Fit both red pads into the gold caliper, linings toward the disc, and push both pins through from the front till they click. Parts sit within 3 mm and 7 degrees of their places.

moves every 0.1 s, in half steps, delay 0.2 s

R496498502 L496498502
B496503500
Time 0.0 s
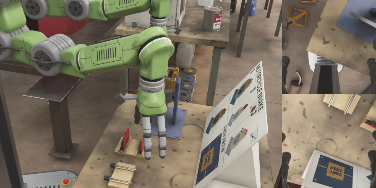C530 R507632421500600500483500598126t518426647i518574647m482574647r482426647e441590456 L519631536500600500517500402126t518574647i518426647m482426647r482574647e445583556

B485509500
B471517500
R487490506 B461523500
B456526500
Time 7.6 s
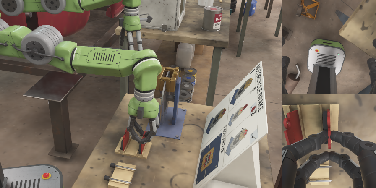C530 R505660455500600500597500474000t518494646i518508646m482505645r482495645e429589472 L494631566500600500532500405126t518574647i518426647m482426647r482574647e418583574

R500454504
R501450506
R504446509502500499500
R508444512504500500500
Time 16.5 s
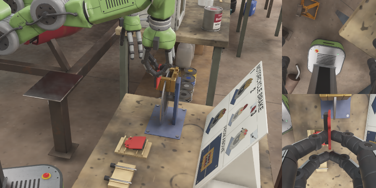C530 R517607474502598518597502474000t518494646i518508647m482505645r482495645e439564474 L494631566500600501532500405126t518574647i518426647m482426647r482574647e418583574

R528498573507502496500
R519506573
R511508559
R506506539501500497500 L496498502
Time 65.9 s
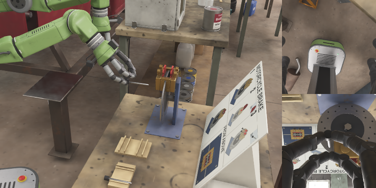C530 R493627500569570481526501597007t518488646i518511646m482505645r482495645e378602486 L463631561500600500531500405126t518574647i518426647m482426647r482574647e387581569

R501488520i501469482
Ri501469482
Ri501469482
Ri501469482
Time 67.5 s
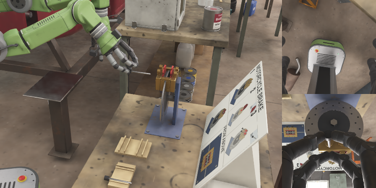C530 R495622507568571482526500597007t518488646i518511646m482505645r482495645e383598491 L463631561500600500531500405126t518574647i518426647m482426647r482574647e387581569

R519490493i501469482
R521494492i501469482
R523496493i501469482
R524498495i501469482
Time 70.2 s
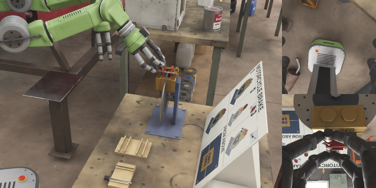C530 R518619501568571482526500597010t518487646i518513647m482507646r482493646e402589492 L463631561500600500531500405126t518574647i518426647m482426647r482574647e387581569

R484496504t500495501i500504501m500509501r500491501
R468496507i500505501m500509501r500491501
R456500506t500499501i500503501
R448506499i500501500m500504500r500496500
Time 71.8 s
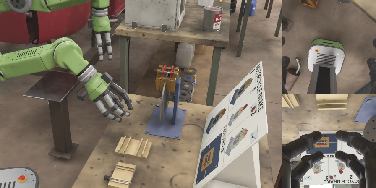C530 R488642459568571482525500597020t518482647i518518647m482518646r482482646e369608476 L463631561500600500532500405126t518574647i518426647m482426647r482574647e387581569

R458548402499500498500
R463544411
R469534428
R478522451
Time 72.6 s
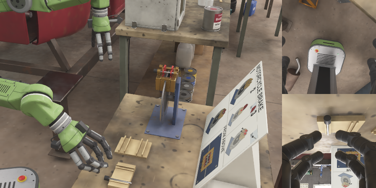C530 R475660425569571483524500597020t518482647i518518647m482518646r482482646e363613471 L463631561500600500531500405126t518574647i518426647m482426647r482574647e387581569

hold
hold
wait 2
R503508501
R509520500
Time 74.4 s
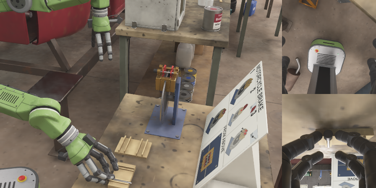C530 R479669424569571483524500597017t518484647i518516647m482517646r482483646e368615469 L463631561500600500531500405126t518574647i518426647m482426647r482574647e387581569

Rt500501500i500499500m500496500r500504500
Rm500495500r500504500
Rm500495500r500504500
Rm500495500r500504500
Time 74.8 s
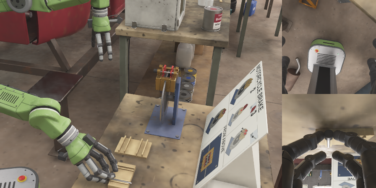C530 R479669424569571483524500597011t518486647i518514647m482512646r482488646e368615469 L463631561500600500531500405126t518574647i518426647m482426647r482574647e387581569

Rm500495500r500504500
Rm500496500r500504500
Rt500505498i500494498m500495498r500504498
Rt500514494i500481492m500484491r500516492
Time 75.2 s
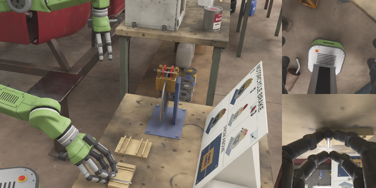C530 R479669424569571483524500597012t518486647i518514647m482507647r482492647e368615469 L463631561500600500531500405126t518574647i518426647m482426647r482574647e387581569

Rt500521489i500471484m500474483r500526484
Rt500523488i500468482m500471481r500529482
hold
Ri500469482
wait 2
R496482502
R496466504
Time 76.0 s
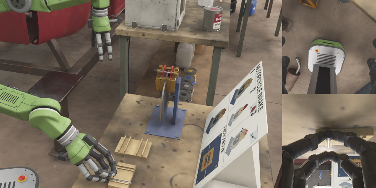C530 R479669424569571483524500597007t518489646i518512646m482504645r482494645e368615469 L463631561500600500531500405126t518574647i518426647m482426647r482574647e387581569

R496454511
R498452519
R503454532
R508458547
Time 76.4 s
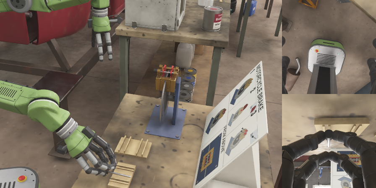C530 R479662425569571483524500597007t518489646i518512646m482504645r482494645e367613470 L463631561500600500531500405126t518574647i518426647m482426647r482574647e387581569

R512458570
R516456590
R519454605
R520456611500500500500
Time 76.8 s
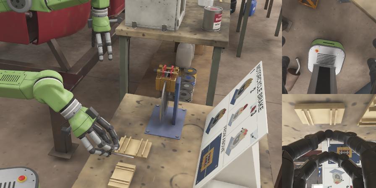C530 R482652440568571483524500597007t518489646i518512646m482504645r482494645e365611473 L463631561500600501531501405126t518574647i518426647m482426647r482574647e387581569

R520456613
R521458615
R520456613
R520456613502500499500
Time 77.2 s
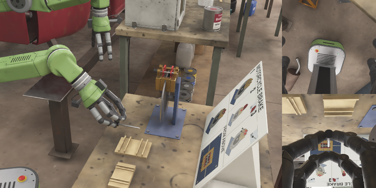C530 R487643464568571482525501597007t518489646i518512646m482504645r482494645e367608477 L463631561500600500531500405126t518574647i518426647m482426647r482574647e387581569

R520454613
R520456613500500500500
R520456613
R520456611
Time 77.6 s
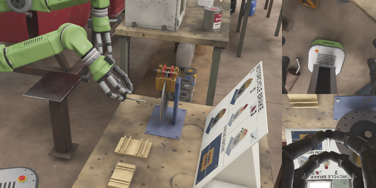C530 R491635486569570482525500597007t518489646i518512646m482504645r482494645e372605481 L463631561500600500531500405126t518574647i518426647m482426647r482574647e387581569

R519460600
R514466587
R510474564
R504482540
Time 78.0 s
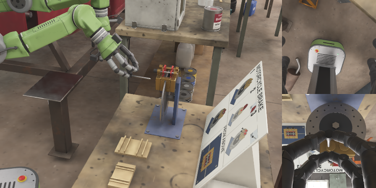C530 R496626509568570481525501597007t518489646i518512646m482504645r482494645e382600490 L463631561500600500531500405126t518574647i518426647m482426647r482574647e387581569

R502490517
R498496505
hold
hold
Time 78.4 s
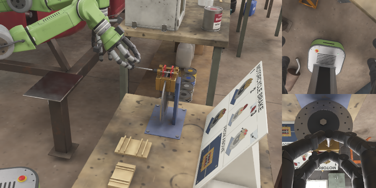C530 R497623516568571482525501597007t518489646i518512646m482504645r482494645e386597495 L463631561500600500531500405126t518574647i518426647m482426647r482574647e387581569

hold
hold
R499498498
R498500496500502500500
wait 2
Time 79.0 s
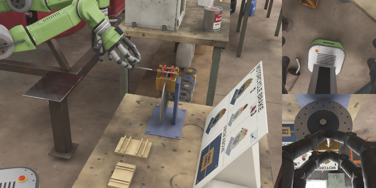C530 R497623516568571482526501597007t518489646i518512646m482504645r482494645e386597495 L463631561500600500532500405126t518574647i518426647m482426647r482574647e387581569

hold
R503484501
R507474501
R513476498
R516484496
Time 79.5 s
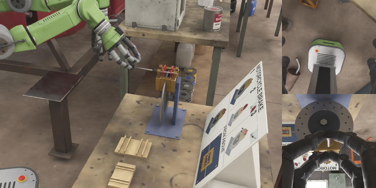C530 R497622516568571481526501597007t518489646i518512646m482504645r482494645e387596495 L463631561500600500531500405126t518574647i518426647m482426647r482574647e387581569

R520492495
R521496492
R524498490
R526500489
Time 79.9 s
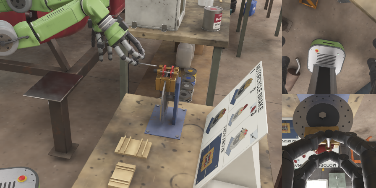C530 R501619516568571481526501597007t518489646i518512646m482504645r482494645e390594496 L463631561500600500531500405126t518574647i518426647m482426647r482574647e387581569

R526498489
R529498490
R529498490
R530498492
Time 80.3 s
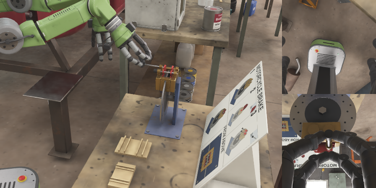C530 R507619513568571481526501597007t518489646i518512646m482504645r482494645e395592496 L463631561500600500531500405126t518574647i518426647m482426647r482574647e387581569

R531496491
R530498489
R530500489
R526500489
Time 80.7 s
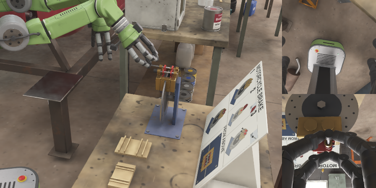C530 R514619512568571481526501597007t519489646i518511646m482504645r482494645e401589497 L463631561500600500532500405126t518574647i518426647m482426647r482574647e387581569

R522498491
R519498493
R519498493
R517496494
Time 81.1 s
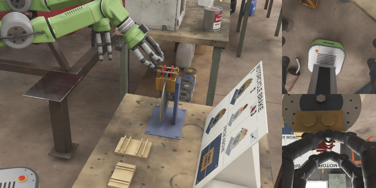C530 R518619511568571481526501597007t519489646i518511646m482504645r482494645e404588497 L463631561500600500532500405126t518574647i518426647m482426647r482574647e387581569

R513498494
hold
hold
R503498496t500511495i500483492m500485492r500515492
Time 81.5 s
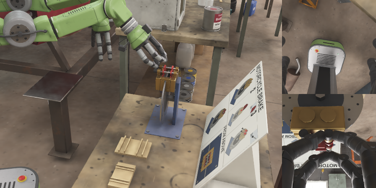C530 R520619510568571481526501597007t519489646i518511646m482504645r482494645e406587497 L463631561500600500531500405126t518574647i518426647m482426647r482574647e387581569

Rt500501500i500499500m500499500r500501500
R501498497t500499500i500501500m500501500r500499500
R497498499t500499500i500501500m500501500r500499500
R496500500t500498499i500501499m500501499r500499499
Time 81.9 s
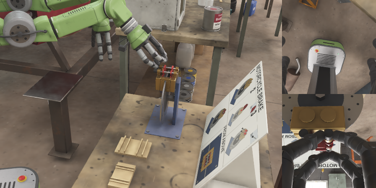C530 R520619510568571481526501597009t519488647i518513646m482506646r482493646e406587497 L463631561500600500531500405126t518574647i518426647m482426647r482574647e387581569

R494498501t500498500i500502500m500502500r500498500
R479498504t499491500i500509500m500513500r500489500
R463496507t499486501i500514501m500518501r500483501
R451486509t500490500i500511500m500517501r500485501
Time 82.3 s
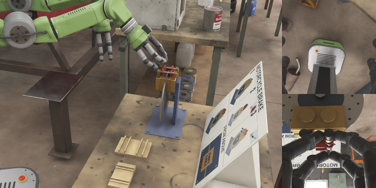C530 R520619510568571481526501597014t519485646i518515646m482508646r482491646e405587496 L463631561500600500531500405126t518574647i518426647m482426647r482574647e387581569

R443472506i500505500r500490501
R438460502t500499500
R438450497r500498500
R449456496
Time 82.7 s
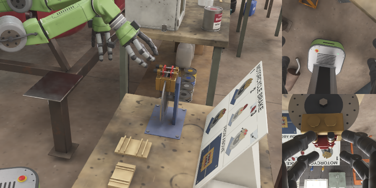C530 R507614511569570482526500597038t519473646i518527646m482526647r482474647e395591495 L463631561500600500531500405126t518574647i518426647m482426647r482574647e387581569

R465470497
R482484500
hold
hold
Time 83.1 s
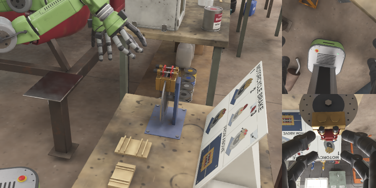C530 R500607511569570482526500597038t518473647i518527646m482527647r482473647e390591494 L463631561500600500531500405126t518574647i518426647m482426647r482574647e387581569

hold
hold
hold
hold
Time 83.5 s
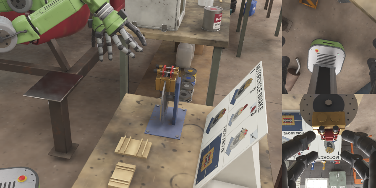C530 R500607511568571481526501597038t518473647i518527646m482527647r482473647e390590494 L463631561500600500531500405126t518574647i518426647m482426647r482574647e387581569

hold
hold
hold
hold
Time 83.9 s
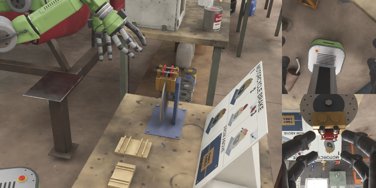C530 R500607511568571481526501597038t518473647i518527646m482527647r482473647e390590494 L463631561500600500531500405126t518574647i518426647m482426647r482574647e387581569

R497498499
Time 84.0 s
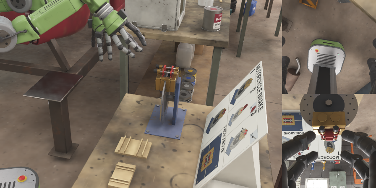C530 R500607511568571481526501597038t518473647i518527646m482527647r482473647e390590494 L463631561500600500531500405126t518574647i518426647m482426647r482574647e387581569

done
